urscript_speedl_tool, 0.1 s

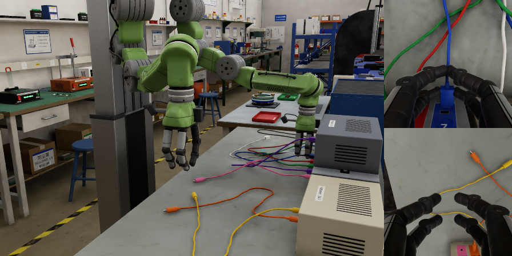R -28 296 816, 0 100 0, 41 0 91, 18, tips 18 -17 147, 18 17 147, -18 17 147, -18 -17 147. L 410 436 1275, -2 100 0, 42 1 91, 0, tips 18 3 146, 18 -6 145, -18 -16 146, -18 15 146. Base. Camera 487, 0 25 97, 100 2 0

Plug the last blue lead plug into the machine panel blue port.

speedl(in_tool([0.000, 0.000, 0.000, 0.00, 0.00, 0.00]), a=5) # right
rq_move(219) # right
set_thumb([0.000, 0.000, 0.000]) # right
set_index([0.000, 0.000, 0.000]) # right
set_middle([0.000, 0.000, 0.000]) # right
set_ring([0.000, 0.000, 0.000]) # right
speedl(in_tool([-0.027, -0.011, 0.003, 0.00, 0.00, 0.00]), a=5) # left
rq_move(255) # left
set_thumb([0.000, 0.000, 0.000]) # left
set_index([0.000, 0.000, 0.000]) # left
set_middle([0.000, 0.000, 0.000]) # left
set_ring([0.000, 0.000, 0.000]) # left
set_base([0.000, 0.000, 0.00])
